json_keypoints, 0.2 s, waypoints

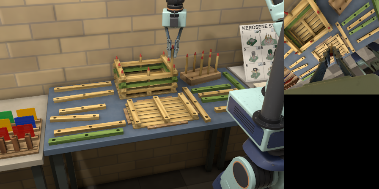R 462 242 249, 1 0 -100, -34 -94 0, 10. Base. Camera -641 627 726, 84 -19 -51, -22 -97 -1
{"arm": {"points": [460.4, 241.8, 368.6, 466.8, 255.8, 248.6, 456.3, 227.2, 248.6]}, "base": [0.0, 0.0, 0.000]}

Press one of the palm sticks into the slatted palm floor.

{"arm": {"points": [425.8, 282.9, 360.8, 429.5, 291.6, 240.7, 422.7, 272.3, 240.8]}}
